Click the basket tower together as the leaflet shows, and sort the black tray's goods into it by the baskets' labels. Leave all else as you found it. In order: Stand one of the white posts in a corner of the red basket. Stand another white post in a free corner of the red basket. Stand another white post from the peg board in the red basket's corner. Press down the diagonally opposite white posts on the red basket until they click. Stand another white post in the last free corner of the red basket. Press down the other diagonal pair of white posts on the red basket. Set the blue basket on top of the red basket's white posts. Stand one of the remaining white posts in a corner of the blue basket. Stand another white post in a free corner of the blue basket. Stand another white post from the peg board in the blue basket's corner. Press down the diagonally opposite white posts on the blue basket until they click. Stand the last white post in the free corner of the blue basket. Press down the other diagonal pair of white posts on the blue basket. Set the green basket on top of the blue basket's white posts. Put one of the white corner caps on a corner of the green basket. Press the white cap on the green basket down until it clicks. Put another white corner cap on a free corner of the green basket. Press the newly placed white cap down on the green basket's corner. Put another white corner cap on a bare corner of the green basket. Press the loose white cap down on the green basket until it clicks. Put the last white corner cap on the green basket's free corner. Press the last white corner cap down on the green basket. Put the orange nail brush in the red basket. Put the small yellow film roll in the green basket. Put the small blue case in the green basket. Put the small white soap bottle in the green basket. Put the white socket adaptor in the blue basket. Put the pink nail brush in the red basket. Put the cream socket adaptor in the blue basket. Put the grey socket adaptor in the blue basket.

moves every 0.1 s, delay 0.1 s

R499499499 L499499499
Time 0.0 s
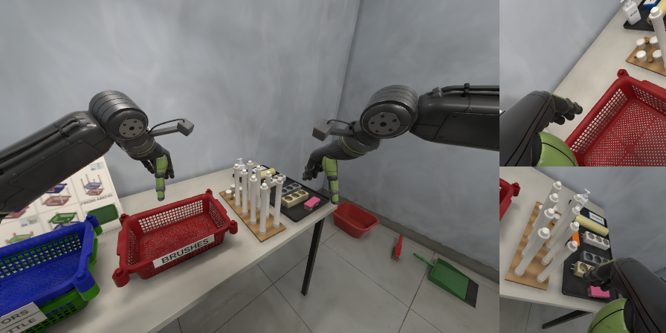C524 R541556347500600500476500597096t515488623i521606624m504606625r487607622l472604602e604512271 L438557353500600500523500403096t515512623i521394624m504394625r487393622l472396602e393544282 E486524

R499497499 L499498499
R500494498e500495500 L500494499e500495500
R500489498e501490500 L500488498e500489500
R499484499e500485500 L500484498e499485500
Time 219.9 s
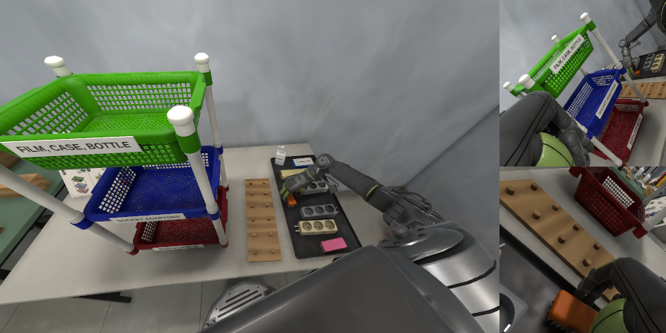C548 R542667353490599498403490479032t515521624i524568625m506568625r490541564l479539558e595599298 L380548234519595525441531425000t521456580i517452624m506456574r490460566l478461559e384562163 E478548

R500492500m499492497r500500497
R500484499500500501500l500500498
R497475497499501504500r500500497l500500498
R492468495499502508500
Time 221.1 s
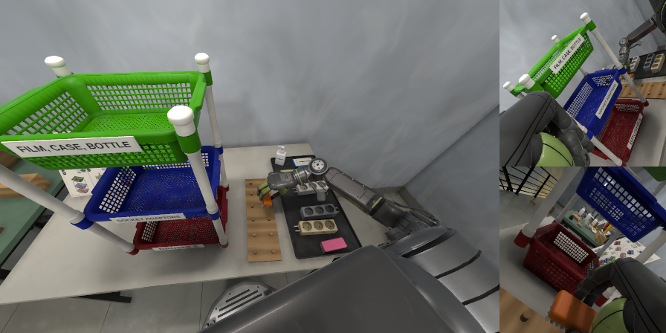C548 R509643339451587495413451489031t515521624i524568625m506568625r490542556l478542551e596604289 L380548234519595524441531425000t521456580i517452624m506456574r490460566l478461559e384562164 E478548

R460490485498503514500e482521491
R466495492498503511500e480520493
R480497496499501506500
hold
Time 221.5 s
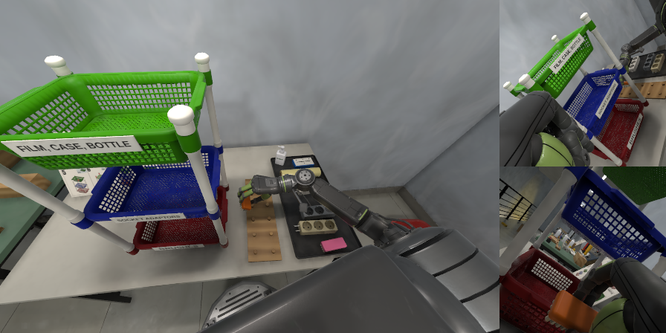C548 R491638333435576495425435495031t515521624i524568625m506568625r490542556l478542551e589613285 L380548234519595525441531425000t521456580i517452624m506456574r490460566l478461559e384562164 E478548

hold
hold
hold
hold
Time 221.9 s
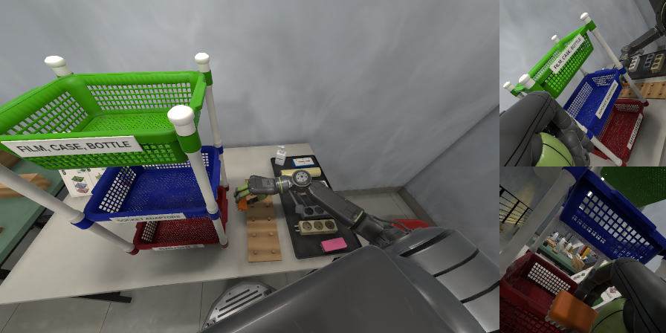C548 R489638333434575495426433495031t515521624i524568625m506568625r490542556l478542551e588614285 L380548234519595525441531425000t521456580i517452624m506456574r490460566l478461559e384562164 E478548

R501501501
hold
R501500500
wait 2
R483500501498501505500
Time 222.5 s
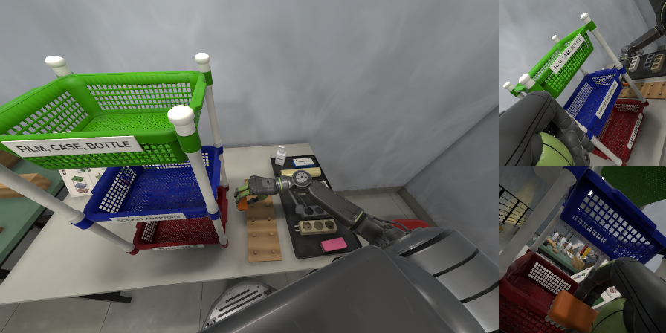C548 R489638333434575495426433495031t515521624i524568625m506568625r490542556l478542551e588614285 L380548234519595525441531425000t521456580i517452624m506456574r490460566l478461559e384562164 E478548

R465500501497501509500
R454501500496501510500
R450503501496501509500
R448508501498501505500
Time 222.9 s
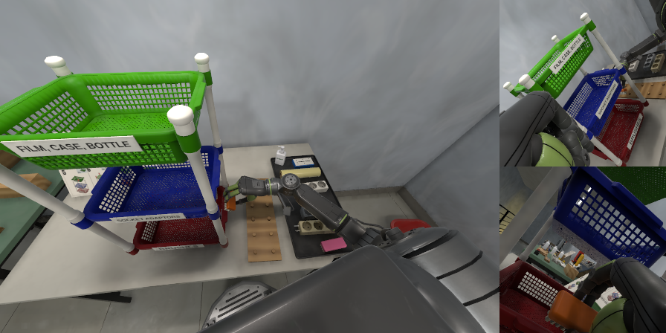C548 R476638333426567493433426499031t515521624i524568625m506568625r490542556l478542551e577620285 L380548234519595525441531425000t521456580i517452624m506456574r490460566l478461559e384562164 E478548

R450513501e460508511
R452519501501500494500
R456523500503499487500
R463525499504498482500
